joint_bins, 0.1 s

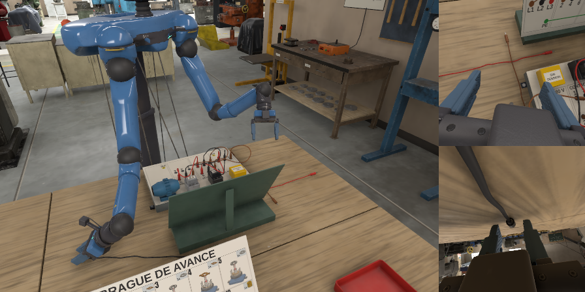R joints 49 25 61 -52 -92 -83, 262 -694 23, -65 -45 -61, 58 -82 0, 36. L joints -2 24 105 32 -103 -41, 605 85 217, 33 -52 -78, -85 -53 0, 94. Torso joints 731. Base. Camera 1036 -966 846, -47 72 -51, 85 53 -2

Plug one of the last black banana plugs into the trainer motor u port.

128 128 127 128 129 129 96 128 128 128 128 128 128 254 128 128 128 128
